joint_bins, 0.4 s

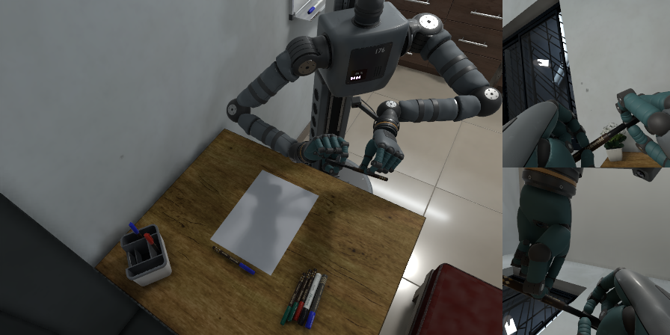R joints -10 53 -21 123 -121 -50 123, 432 -197 999, 98 0 21, -20 39 90, 0, tips 19 35 106, 19 55 108, 7 45 63, -10 43 56, -22 42 51. L joints 75 18 -94 121 -17 -72 116, 450 -140 965, 55 -64 -53, -69 1 -72, 0, tips 18 -36 107, 19 -55 108, 7 -45 63, -10 -43 56, -22 -42 51. Torso joints 623. Camera 885 -458 1656, -61 6 -79, 20 98 -8

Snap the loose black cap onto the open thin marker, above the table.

131 125 125 127 126 129 126 0 128 128 128 128 128 128 128 128 128 128 128 128 128 128 128 128 128 128 128 128 128 128 0 128 128 128 128 128 128 128 128 128 128 128 128 128 128 128 128
